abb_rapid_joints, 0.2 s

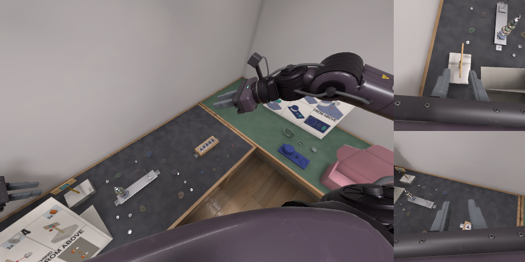R joints 34 95 -27 132 -37 13 -89, 471 -190 1280, 53 63 -57, 76 -64 0, 30. L joints -53 94 27 75 -50 41 -152, 436 520 1048, 29 -49 -82, -86 -51 0, 31. Torso joints 901. Base. Head -15 52. Camera 127 -18 1605, 59 -16 -79, -26 -97 0
T_ROB_R: MoveAbsJ [34.1,94.7,-26.5,132.3,-37.1,12.7,-89.3], vmax, fine, tool0;
T_ROB_R: g_MoveTo 30.1;
T_ROB_L: MoveAbsJ [-52.7,94.3,26.6,75.1,-49.5,41.2,-152.4], vmax, fine, tool0;
T_ROB_L: g_MoveTo 31.1;
Set_torso [901.1];
Set_base [0.0,0.0,0.0];
Set_head [-15.0,52.1];

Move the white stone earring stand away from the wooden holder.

T_ROB_R: MoveAbsJ [34.2,94.6,-26.3,132.3,-37.4,12.8,-89.2], vmax, fine, tool0;
T_ROB_L: MoveAbsJ [-52.7,96.5,21.3,76.9,-41.1,41.8,-147.2], vmax, fine, tool0;
Set_torso [899.8];
